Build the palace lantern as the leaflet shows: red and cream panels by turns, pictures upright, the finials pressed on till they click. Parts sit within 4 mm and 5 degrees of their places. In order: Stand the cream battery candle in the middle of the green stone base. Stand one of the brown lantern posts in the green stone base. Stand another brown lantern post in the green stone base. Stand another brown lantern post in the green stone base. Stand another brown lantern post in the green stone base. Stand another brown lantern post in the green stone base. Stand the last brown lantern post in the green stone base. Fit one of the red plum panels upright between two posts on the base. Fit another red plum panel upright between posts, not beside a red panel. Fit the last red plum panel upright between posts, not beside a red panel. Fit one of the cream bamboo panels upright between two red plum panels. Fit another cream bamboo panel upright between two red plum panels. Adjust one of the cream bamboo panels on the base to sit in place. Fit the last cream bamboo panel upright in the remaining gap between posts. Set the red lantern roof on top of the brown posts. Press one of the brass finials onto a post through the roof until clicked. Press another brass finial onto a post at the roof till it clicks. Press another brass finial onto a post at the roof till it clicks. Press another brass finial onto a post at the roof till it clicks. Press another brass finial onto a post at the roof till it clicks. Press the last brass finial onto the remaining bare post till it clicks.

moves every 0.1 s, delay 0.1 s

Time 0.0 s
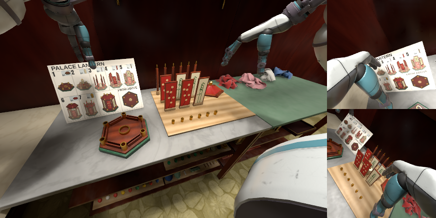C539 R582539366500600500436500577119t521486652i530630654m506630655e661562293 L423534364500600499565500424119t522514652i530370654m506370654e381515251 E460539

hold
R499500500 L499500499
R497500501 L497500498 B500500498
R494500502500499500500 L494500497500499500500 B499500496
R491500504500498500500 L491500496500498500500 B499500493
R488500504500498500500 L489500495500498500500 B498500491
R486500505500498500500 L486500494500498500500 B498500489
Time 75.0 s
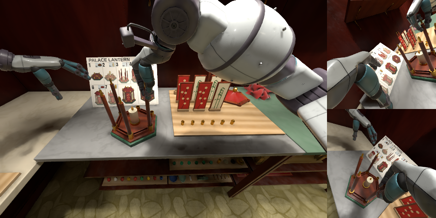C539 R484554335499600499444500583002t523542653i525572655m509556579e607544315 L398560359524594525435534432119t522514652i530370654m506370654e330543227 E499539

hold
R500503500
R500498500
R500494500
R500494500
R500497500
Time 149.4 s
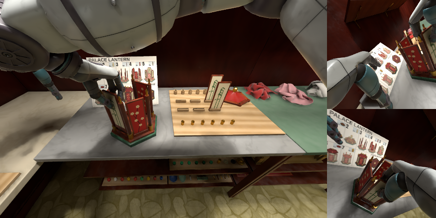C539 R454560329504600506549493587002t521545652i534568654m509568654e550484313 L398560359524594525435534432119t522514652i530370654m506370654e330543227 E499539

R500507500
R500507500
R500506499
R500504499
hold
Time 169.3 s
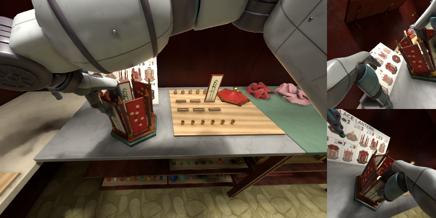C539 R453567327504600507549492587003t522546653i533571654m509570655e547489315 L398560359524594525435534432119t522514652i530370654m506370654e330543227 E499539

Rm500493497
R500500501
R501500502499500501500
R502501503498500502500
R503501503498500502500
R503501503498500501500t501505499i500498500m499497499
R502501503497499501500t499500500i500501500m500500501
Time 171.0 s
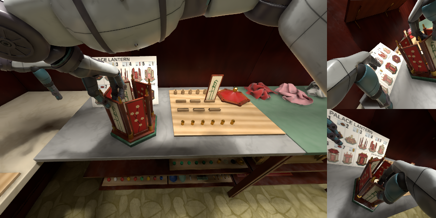C539 R454556328501600502549498587018t521539653i533578655m510578655e552487315 L398560359524594525435534432119t522514652i530370654m506370654e330544227 E499539

R508463505e513484491
R518460511500498500500e524484490
R529463517500497500500e535488491
R538470521500496500500e543494492
R542477524500495500500e547499492
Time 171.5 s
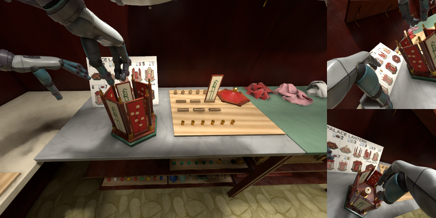C539 R463536334501600502546498589018t521539653i533578655m510578655e562479310 L398560359524594525435534432119t522514652i530370654m506370654e330544227 E499539

R544483526501494500500e549504492
R545488526501494500500e549507492
R546492526501495500500e548510491
R548496526501495499500e547512490
R548499526501494499500e547515489
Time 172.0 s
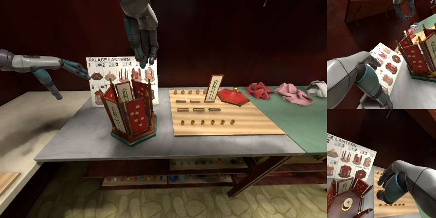C539 R487529348501600503536497593018t521539653i533578655m510578655e589481305 L398560359524594525435534432119t522514652i530370654m506370654e330543227 E499539

R547500527501495500500e545515487
R547502527500496500500e542517487
R547502526501495500500e540518486
R547503526501495500500e538518485
R547504525501495500500e537527488
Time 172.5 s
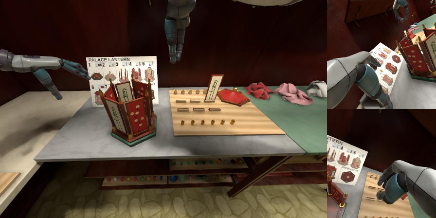C539 R513529362501600504527496596018t521539653i533578655m510578655e613489298 L398560359524594525435534432119t522514652i530370654m506370654e330543227 E499539

R547504526501494500500e536534490
R547505527501494500500
R547506526501494500500
R547506525501494500500
R547507525501494500500e526518482
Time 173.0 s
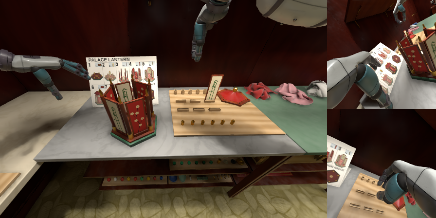C539 R539532376500600505515495599018t521539653i533578655m510578655e631504291 L398560359524594525435534432119t522514652i530370654m506370654e330544227 E499539

R546509526501494500500e523514482
R546512526501494500500e521515483
R545516525502494500500e519518485
R544520524502494500500e517520487
R540525522501495500500e515519488
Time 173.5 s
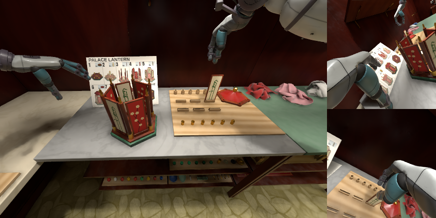C539 R564539390500600506504494600018t521539653i533578655m510578655e642513283 L398560359524594525435534432119t522514652i530370654m506370654e330543227 E499539

R533531518501496500500e512519491
R522532512501497500500e510516492
R511527506
R503518501
hold
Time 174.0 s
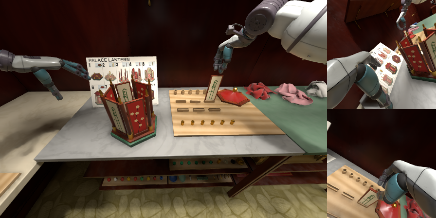C539 R576554397500600507498493600018t521539653i533578655m510578655e648522279 L398561359524594525435534432119t522514652i530370654m506370654e329544227 E499539

hold
hold
hold
R500507500
R500514500
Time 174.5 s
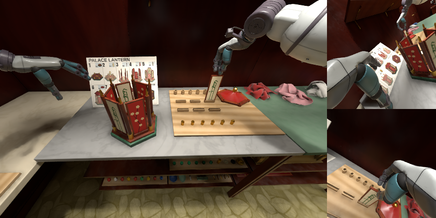C539 R576555397500600507498493600018t521539653i533578655m510578655e649523278 L398561359524594525435534432119t522514652i530370654m506370654e330544227 E499539

R500521500
R500525500
R499527500e503508498
R499526500t500502500i500498500m499498500e503506497
R499520500t500505500i500494500m499494500
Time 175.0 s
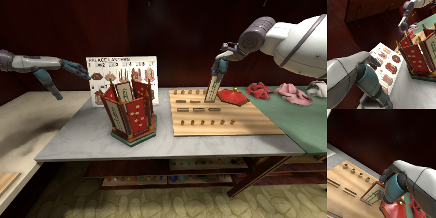C539 R576567397500600507498493600018t521539653i533577655m510578655e650527278 L398560359524594525435534432119t522514652i530370654m506370654e330543227 E499539

R500514500t500505500
R500507500t500505500i500494500m500494500
Rt500504500i500494500m500494500
Rt500504500i500494500m500495500
R500500500t500500499i500498499m500499499
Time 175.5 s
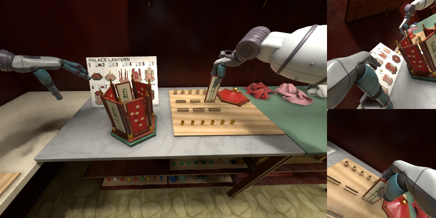C539 R576572397500600507498493600005t521544653i534569655m509570655e650529277 L398560359524594525435534432119t522514652i530370654m506370654e330544227 E499539

Rt501505498i500498498m500498498
Rt501510497i499496498m500497498
Rt501513496i499495498m500495498
Ri499494498
Rt501511497
hold
R500498500
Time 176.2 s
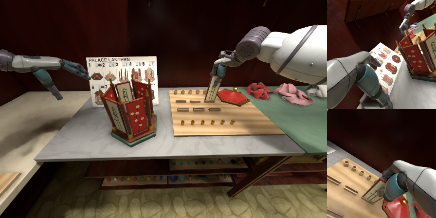C539 R576572397500600507498493600002t521546653i534568655m509569654e650529277 L398560359524594525435534432119t522514652i530370654m506370654e330544227 E499539

R500490500
R499480500
R498469498500498500500
R495462494500495500500e498485499
R489458488500490500500
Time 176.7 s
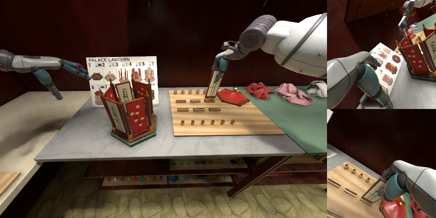C539 R575563396500600507496493600002t521546653i534568655m509569655e650527278 L398560359524594525435534432119t522514652i530370654m506370654e330544227 E499539

R482460481500485500500
R478466477500482500500
R476472476500482500500
R474477475499482501500e501494497
R472481474499481501500e501494497
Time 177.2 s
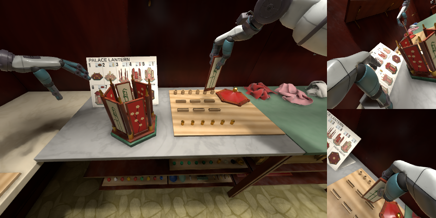C539 R564544385498600508467492594002t521546653i534568655m509569655e650522276 L398560359524594525435534432119t522514652i530370654m506370654e330544227 E499539

R470484473500481500500
R468486472500481500500
R467488471499481501500
R465490469499481501500e495498506
R463492468499481500500e494496507
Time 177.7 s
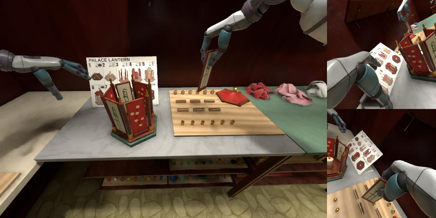C539 R548536370495600506437492577002t521546653i534568654m509569655e649520276 L398560359524594525435534432119t522514652i530370654m506370654e330544227 E499539

R460492467499481500500e491496511
R458494467499482501500e491496511
R457497467499482501500
R455501471499482500500
R453508475499482500500
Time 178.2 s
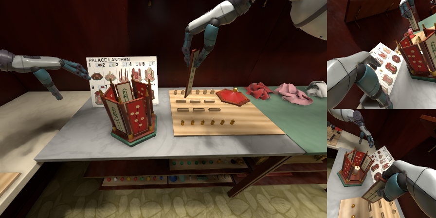C539 R526532353494600505415492551002t521546653i534568654m509569655e645517282 L398560359524594525435534432119t522514652i530370654m506370654e330544227 E499539

R453516482499482501500e478504525
R455522488500481501500e477509526
R457528494500481501500e473513529
R458533498499482501500e470516530
R462534501499483500500
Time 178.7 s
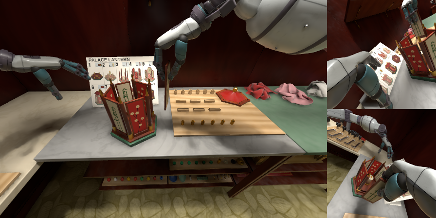C539 R501543345492600502402492519002t521546653i534568654m509569655e632521296 L398560359523594525435534432119t522514652i530370654m506370654e330544227 E499539

R467536502500485500500
R478529502500490501500
R489522500500494501500t502511496m499494497
R497511500
hold
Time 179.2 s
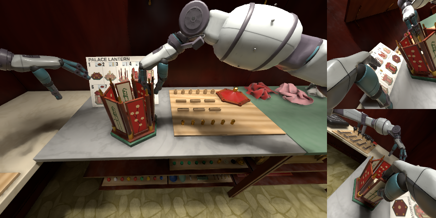C539 R489558345492600500400492499002t522546653i534568655m509569654e620530306 L398560359524594525435534432119t522514652i530370654m506370654e330543227 E499539

hold
hold
R496501500
R492501500e495497503
R490502499e493496504
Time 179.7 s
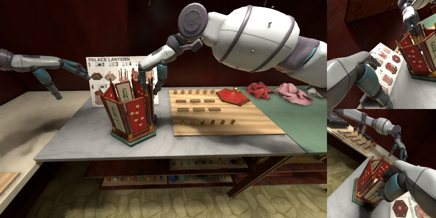C539 R488558345492600500400492499002t522546653i534568654m509569654e620531307 L398560359524594525435534432119t522514652i530370654m506370654e329543227 E499539

R491502499e495498503
R496503500
R499504500
R500506500
R500507500
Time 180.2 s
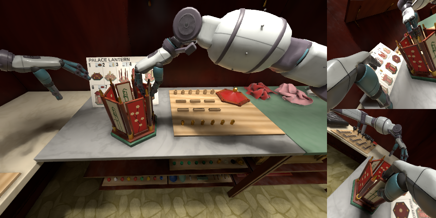C539 R485560345492600500400492499002t522546653i534568654m509569654e618531308 L398560359524594525435534432119t522514652i530370654m506370654e330544227 E499539

R500507500
R500507500
R500506500
R500506500
hold
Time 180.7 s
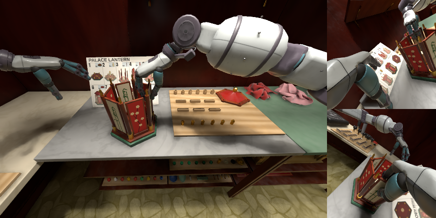C539 R485564345492600500400492499002t522546653i534568654m509569654e618533308 L398560359524594525435534432119t522514652i530370654m506370654e330544227 E499539

hold
hold
hold
R499504500500500499500
R499508501t502508498i499496499m500496499
R498509501499501499500t501503499i500499499m500499499
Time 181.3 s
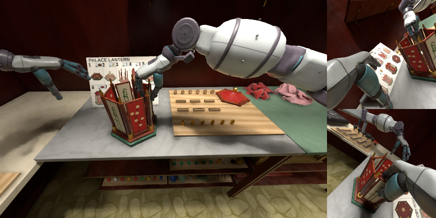C539 R484566345493600500400493499002t522546653i534568654m509569654e618533309 L398560359524594525435534432119t522514652i530370654m506370654e330544227 E499539

R499506501t500499500i500501500m500500499
R499502500500500499500m500501500
Rt500499500i500501500m500501500
Ri500501500m500501500
R500499500t500499500i500501500m500501500
